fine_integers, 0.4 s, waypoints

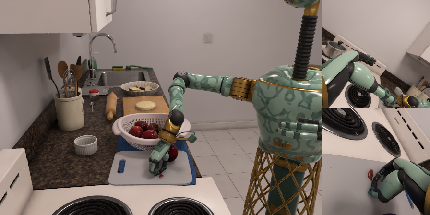R 416 -310 5, 0 0 -100, 99 -14 0, 0, tips 14 31 90, 16 44 91, 5 37 58. L 403 67 291, -20 -97 -9, -97 21 -12, 81, tips 13 10 103, 18 -89 104, 3 -89 105. Camera 1021 171 534, -74 -58 -35, -61 79 0
41601,-31032,510,-23662,-20655,-44,0,1432,3114,9039,1582,4449,9122,549,3665,5796,40267,6669,29137,10428,-14518,11039,8060,1267,1025,10333,1784,-8896,10429,341,-8945,10527

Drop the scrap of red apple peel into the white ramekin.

41614,-31132,1528,-23654,-20643,-18,22,1443,3391,8946,1672,4271,9067,542,3661,5779,40345,6554,29111,10424,-14521,11045,8060,1267,1025,10333,1784,-8896,10429,341,-8945,10527
